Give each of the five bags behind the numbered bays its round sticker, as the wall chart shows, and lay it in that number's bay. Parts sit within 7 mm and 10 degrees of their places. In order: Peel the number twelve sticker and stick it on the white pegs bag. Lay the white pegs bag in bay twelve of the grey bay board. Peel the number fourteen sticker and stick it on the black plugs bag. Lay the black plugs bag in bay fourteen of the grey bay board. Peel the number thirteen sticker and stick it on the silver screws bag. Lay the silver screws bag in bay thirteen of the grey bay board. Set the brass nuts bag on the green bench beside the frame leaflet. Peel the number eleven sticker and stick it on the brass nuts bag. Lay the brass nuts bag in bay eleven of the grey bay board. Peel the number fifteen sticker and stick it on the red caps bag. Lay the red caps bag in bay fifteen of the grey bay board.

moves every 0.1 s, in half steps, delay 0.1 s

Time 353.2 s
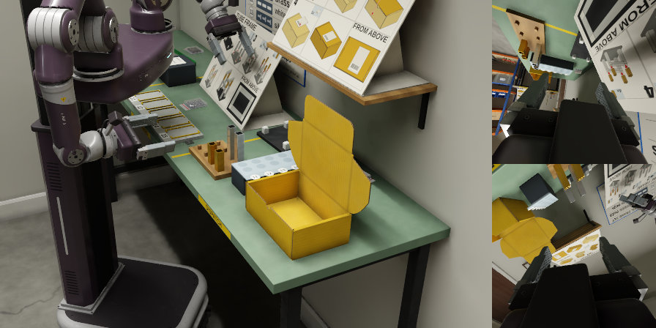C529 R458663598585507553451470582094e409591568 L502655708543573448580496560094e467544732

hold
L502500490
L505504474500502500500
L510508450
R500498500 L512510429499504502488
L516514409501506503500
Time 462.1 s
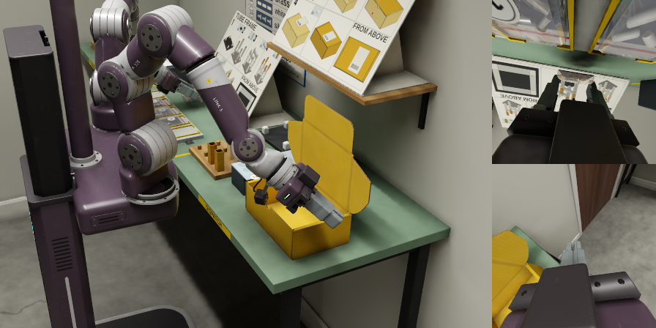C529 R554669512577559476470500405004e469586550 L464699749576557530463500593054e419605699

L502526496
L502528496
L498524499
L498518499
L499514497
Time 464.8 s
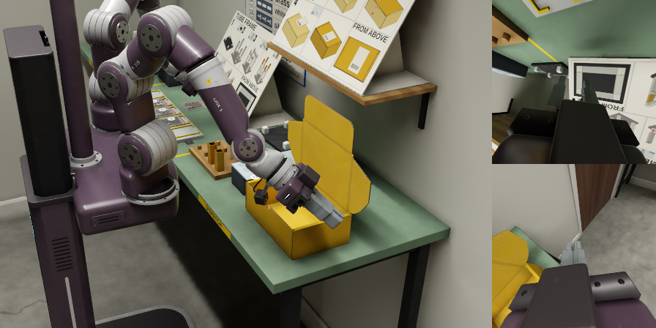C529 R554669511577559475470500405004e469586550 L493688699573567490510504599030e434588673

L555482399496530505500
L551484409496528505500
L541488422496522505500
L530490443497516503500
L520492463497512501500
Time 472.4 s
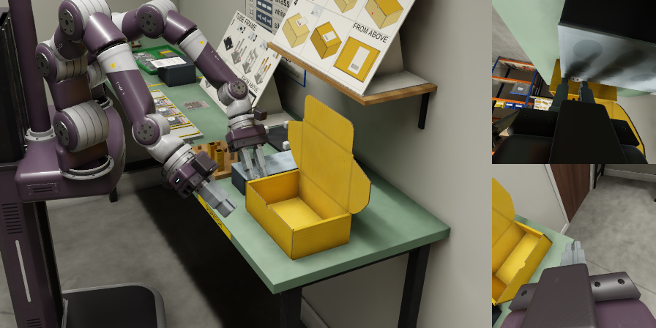C529 R501669521571559462452500412004e424586576 L517695596528576441590501544023e451608653

hold
L498504506502500501496
L498504506502500501508
hold
hold
hold
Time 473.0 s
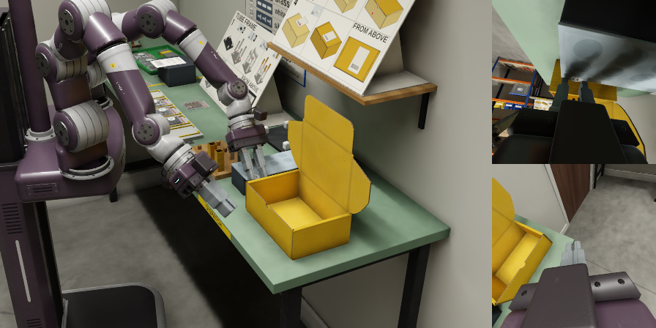C529 R501669521571559462452500412004e424586576 L517695596528577442590500544023e451608653

hold
L496496505
L494488508
L490476520
L486466529
L487452521
L492438510498500499500
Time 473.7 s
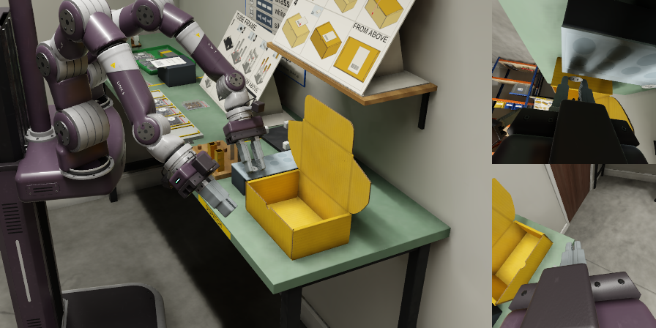C529 R501669521571559462452500412004e424586576 L515688601528577442590500544023e447602656

L486420512492492503500
L479412524484480506500
L478422547474464511500
L481446570466452514500
L488464586462444512500
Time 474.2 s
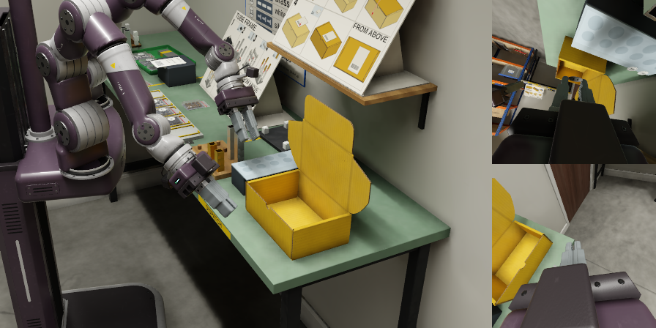C529 R501669521571559462452500412004e424586576 L511669610538568437577515563023e435590665

L494470593462442512500
L497474596463442511500
L497478601464442509500
L496482607464440509500
L497482611463440506500
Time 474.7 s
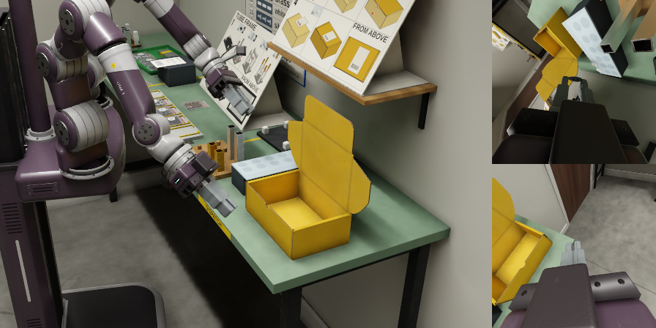C529 R501669521571559462452500412004e424586575 L511662635565551443534547582023e422585675

L495484615464440504500e460492522
L491486620464438502500
L487490625462438502500
L484492626463438500500
L483492629464438498500
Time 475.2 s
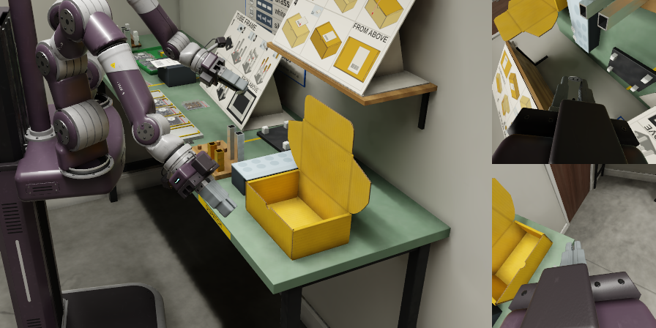C529 R501669521571559462452500412004e425586575 L508658666588537470492574567023e412584681

L477494632465438496500
L472498634465436496500
L467502631465436496500
L462504632464438498500
L457510629464438498500
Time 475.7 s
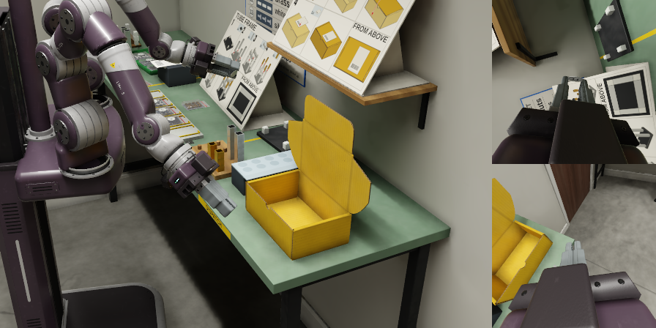C529 R501669521571559462452500412004e425586575 L501658700595531509468590528023e406584683

L452516625462438502500
L449524617459440505500
L445532605456444507500
L444536593454446511500
L443538585452448512500
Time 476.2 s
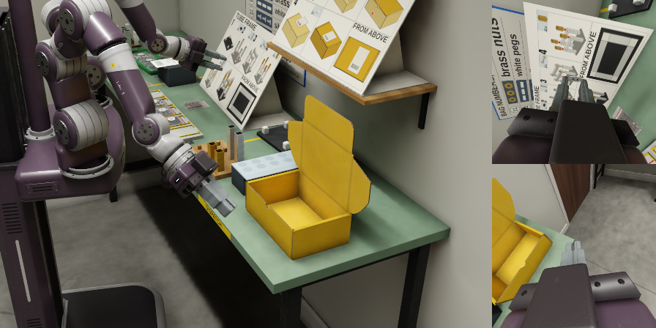C529 R501669521571559462452500412004e425586575 L488665729580545540462589474023e405583686

L442540577452448512500
L442542571452448512500
L443542565451448514500
L442540560452448512500
L441540558454446511500
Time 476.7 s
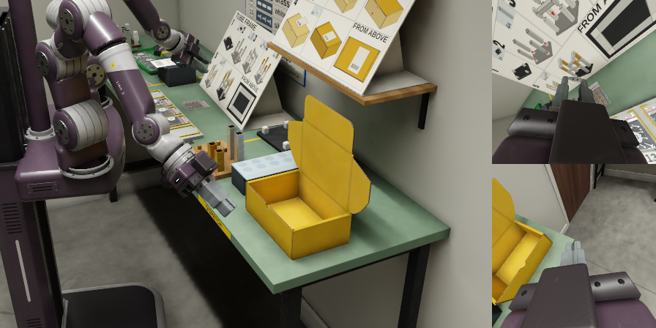C529 R501669521571559462452500412004e425586575 L473675747554572544478562425023e407581691

L443538552459448511500
L448534547461452510500
L447534545461452510500
L447536543460448512500
L449540539460444513500
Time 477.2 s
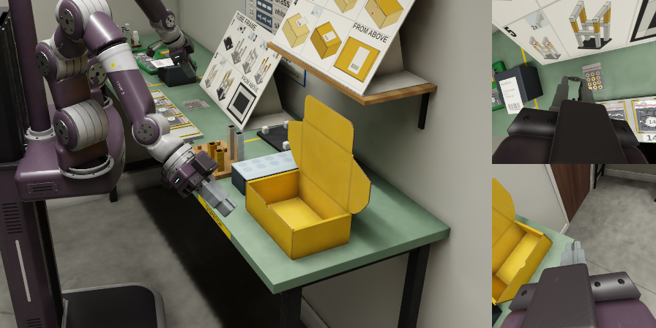C529 R501669521571559462452500412004e425586575 L460685759528590532513530405023e412583702

L454544533459444515500
L463544517459454520500
L475540498462470523500
L486532486470484520500
L496524479481496514500
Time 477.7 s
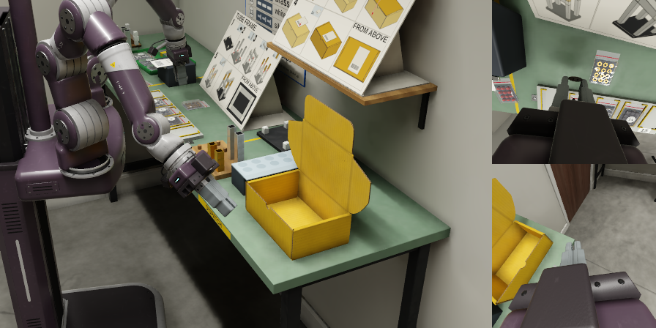C529 R501669521571559461452500412004e425586575 L452696762504600505544503410023e420591716

L500516480491500507500
L501510487495502502500
L500504494
hold
L498498499500500500500
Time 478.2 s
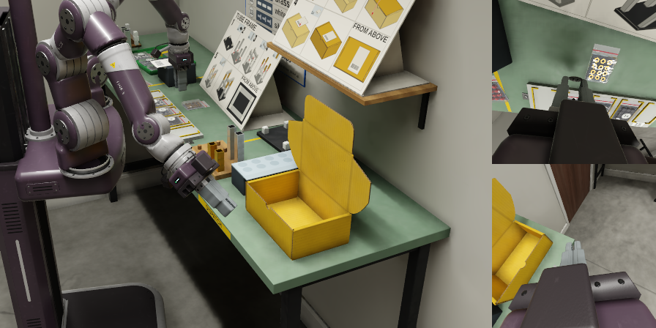C529 R501669521571559461452500412004e425586575 L452699759501600500543500410023e422593718

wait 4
L501498498
hold
hold
L500500494
L516512468499500502500
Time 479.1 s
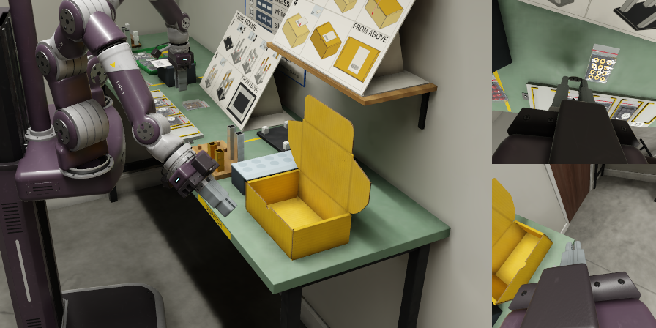C529 R501669521571559461452500412004e425586575 L452699759501600500543500410023e422593718

L530522443
L530526443
L521524459
L510522476
L505516489
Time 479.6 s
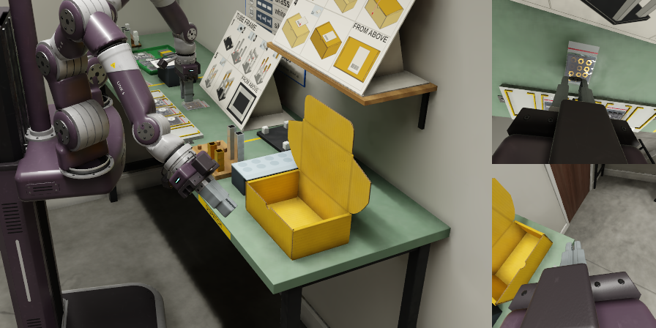C529 R501669521571559461452500412004e425586575 L458705747500600500543500410023e427595714

L500510496
L499504497500500500510
L498502499500500500509
hold
hold
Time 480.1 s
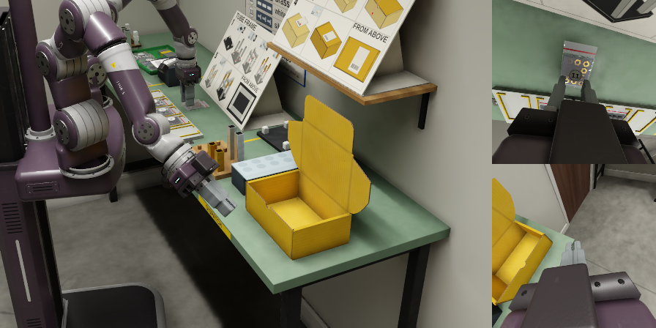C529 R501669521571559461452500412004e425586575 L459707747500600500543500410032e428595715

L500496500
L506492502
L511486505500500500475
L518490510
L521496511
L514504508
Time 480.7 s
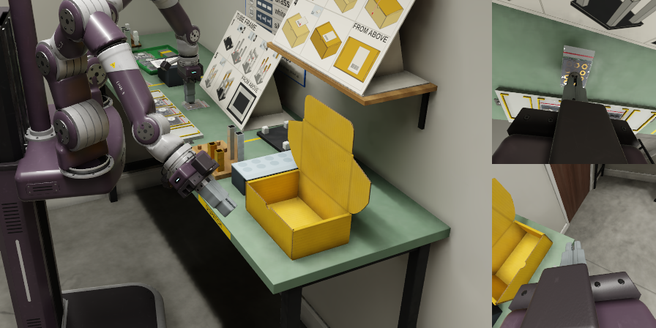C529 R501669521571559461452500412004e425586575 L462705748499600500543500410004e429596715

L506510502
L500512500
L498510499
hold
hold
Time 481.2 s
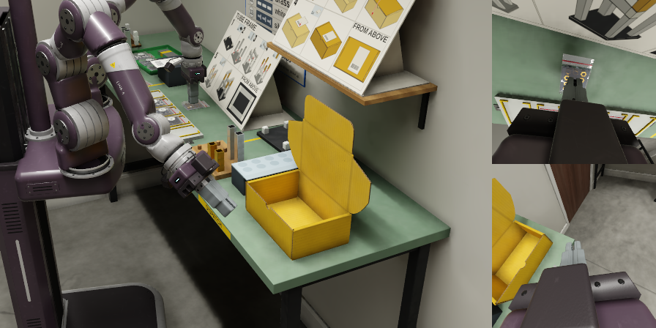C529 R501669521571559461452500412004e425585575 L463707749500600500543500410004e431597716

L498506499500500500500
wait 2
L498496499
L498484499501500498500
L498478499508500490500
L498478499518500482500
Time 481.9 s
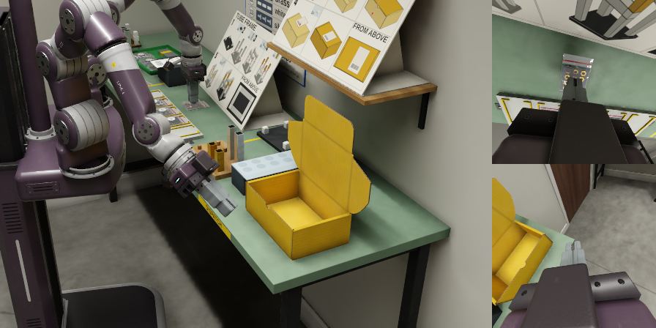C529 R501669521571559461452500412004e425586575 L463705749502600502543501410004e429595714

L498484499529500473500
L498488499536502465508
L500486500540504461500
L502480501543506459532
L505480504543506459500
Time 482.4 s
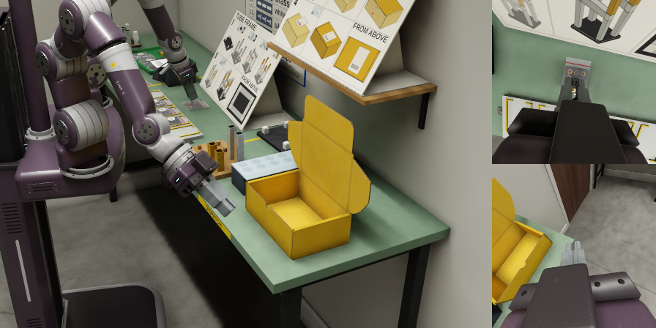C529 R501669521571559461452500412004e425586575 L463701749533589533543516411040e419589705

L506482507538506462529
L507484505516506468500
L507486503492504477500
L507492503478504484500
L505498504474504489500
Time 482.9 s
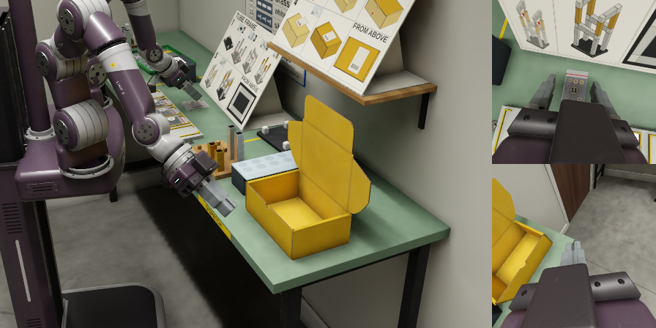C529 R501669521571559461452500412004e425586575 L465697750555574538544512411069e416590706

L501506503478502495500
L500510500484502498500
L500508500
hold
hold
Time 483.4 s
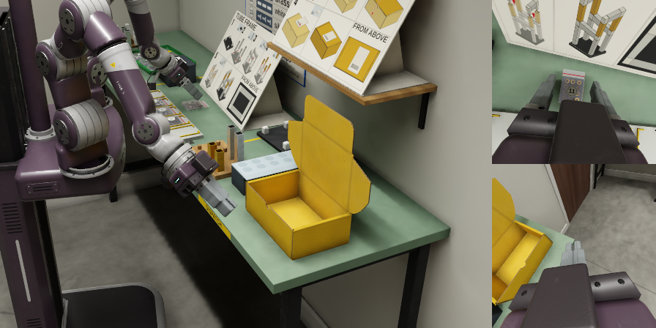C529 R501669521571559461452500412004e425586575 L465699750558577527543500410069e416590712

hold
L500508500500498500500
L502520501
L503528499500498500500
L502528501
L500522500
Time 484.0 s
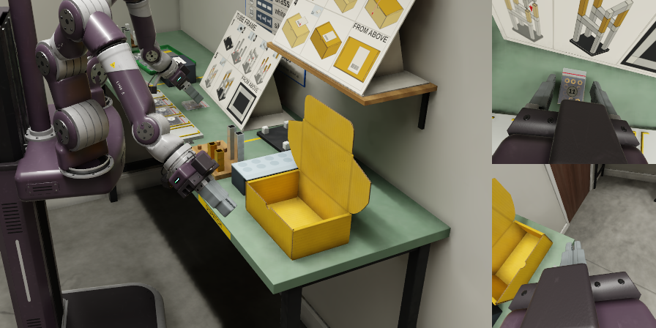C529 R501669521571559461452500412004e425586575 L466704750558577528544500410069e419594714

L498516499
L498510499
L498504499
hold
L500500500
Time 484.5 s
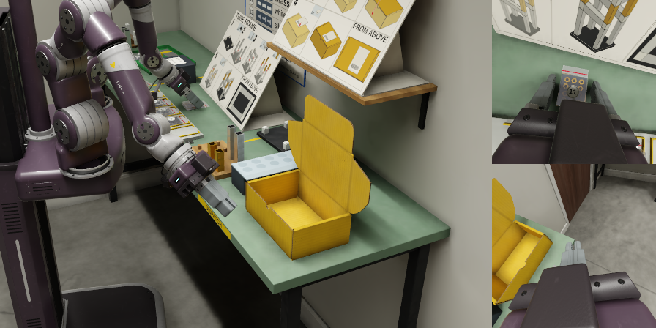C529 R501669521571559461452500412004e425586575 L466707750558577528544500410069e420597716

L500500500500500500481
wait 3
L498498499500500500496
hold
hold
L500492500
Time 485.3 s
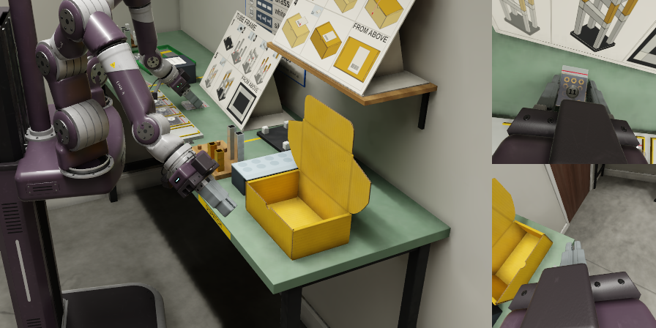C529 R501669521571559461452500412004e425586575 L466707750557577528544500410053e420597716

L500482500
L498462499
L496442500
L480426507
L458424513501500498500
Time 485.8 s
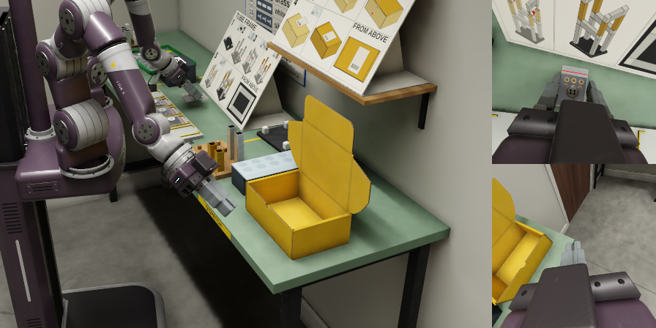C529 R501669521571559461452500412004e425586575 L464696751557577528544500410053e414588710

L423448524
L394478536
L379500540
L379508540
L395518534
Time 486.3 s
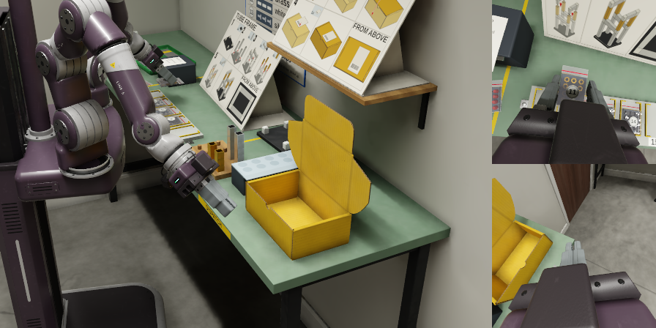C529 R501669521571559462452500412004e425586575 L438690759559576528544500410053e399583712

L415526527
L447528517
L477526508
L493520501
L498512499
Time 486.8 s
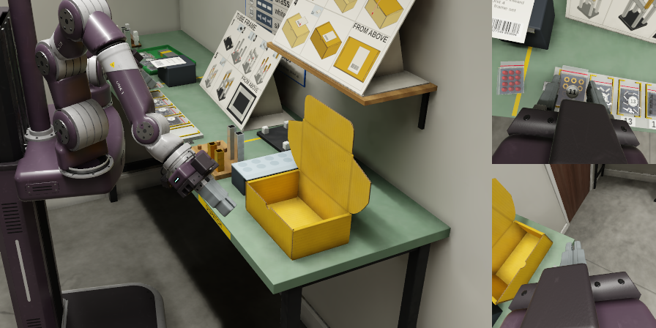C529 R501669521571559461452500412004e425586575 L425696763558576528544500410053e392588720

L498504499
hold
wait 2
L494508500
L487518499
L489524500
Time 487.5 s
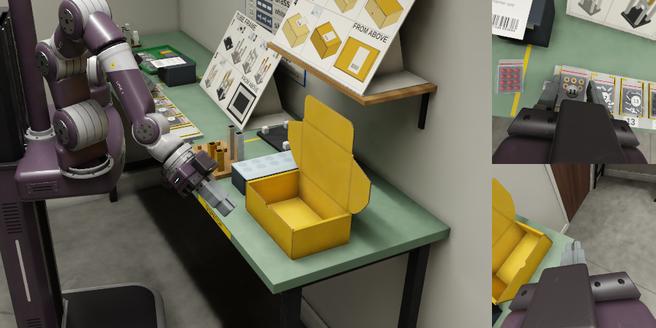C529 R501669521571559461452500412004e425586575 L424698763558576528544500410053e391590722

L496522500
L501518498
L502512501
L501508498
L501506498500500500512
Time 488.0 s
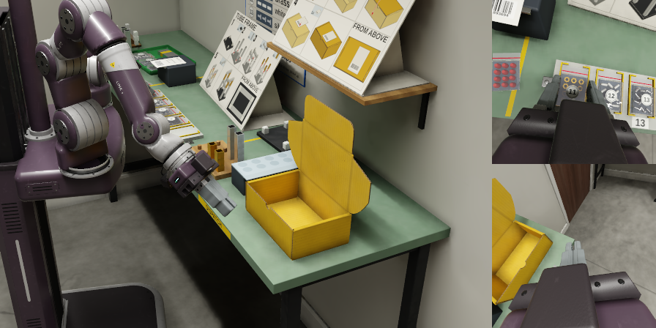C529 R501669521571559461452500412004e425586575 L424703763558576529544500410053e391593726

hold
hold
L500498500
hold
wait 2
L500490500
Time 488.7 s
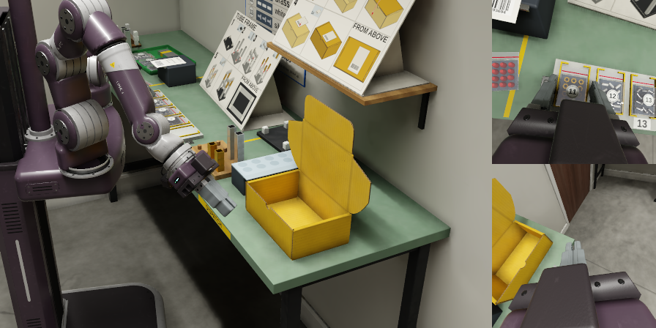C529 R501669521571559461452500412004e425586575 L424704763558576529544500410065e391593726

L501478498500502500500
L510466487504508502500
L522460474512518503500
L541464454520534504500
L556474439528548505500
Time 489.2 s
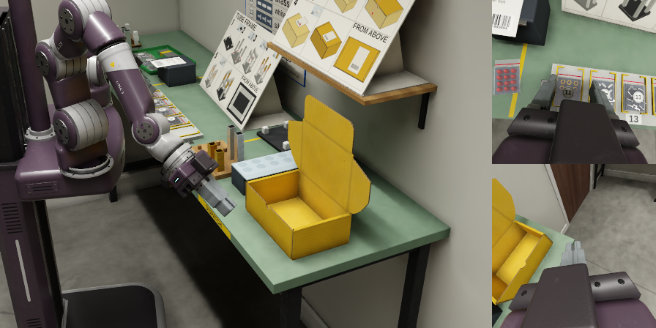C529 R501669521571559461452500412004e425586575 L427697760559576528535506407065e393587718

L563482431533556505500
L565488427533558503497
L566490426533560503500
L565490427534562501500
L564490429534562501500
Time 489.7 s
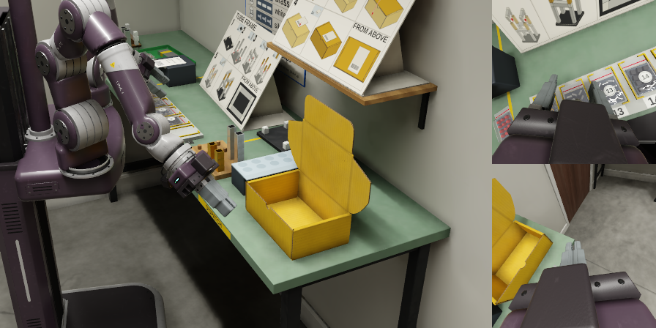C529 R501669521571559461452500412004e424586575 L444693741567572517486535408062e400586708

L562492430533562499495
L561492432534564497500
L560492434533564494497e527502487
L560492434533562494500e530502491
L560494434531562493496
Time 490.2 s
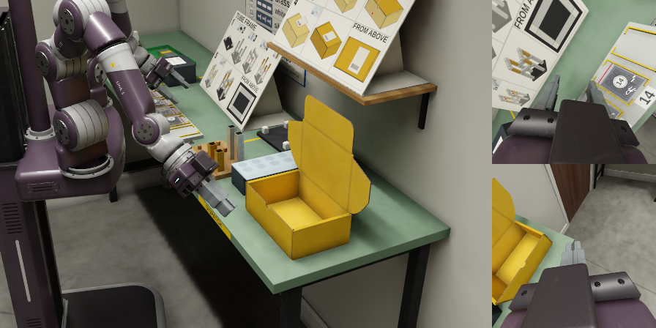C529 R501669521571559461452500412004e425585575 L460691723573568499443560444054e407586703

L560494434532562490500
L560494434531562487497
L562492435531562487500
L561494432531562487497
L561492432531562483500
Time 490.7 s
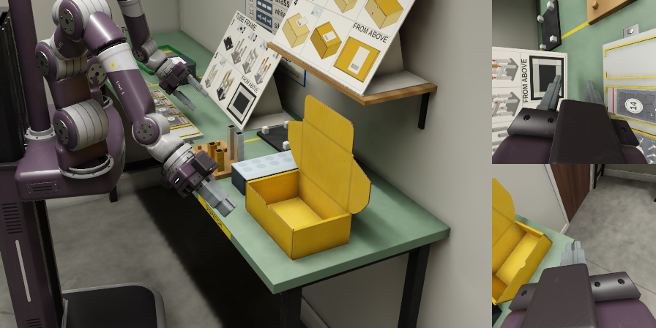C529 R501669521571559461452500412004e425585575 L477689705572565477433574501044e415588699

L563492433530560480497
L563494431530560480500
L564494429531560478496
L567494428530560476500
L568494426529558473497
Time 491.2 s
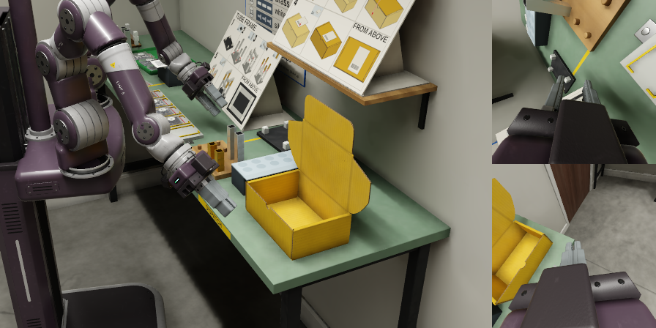C529 R501669521571559461452500412004e425585575 L493688687565563457462576553037e425592695

L570492425529558473500
L571492424529558471497
L572492422528556469500
L575494419527554466500
L576492417526554463500
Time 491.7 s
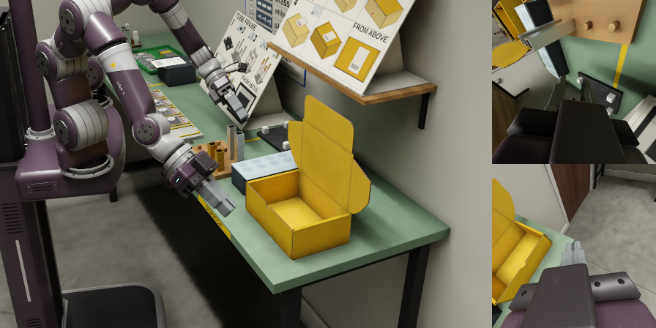C529 R501669521571559461452500412004e425585575 L512687666554561442515560578031e439599689

L577494415526554463500
L579492414525554461500
L583494411525552461500
L582494407524550458500
L583496405522550457500
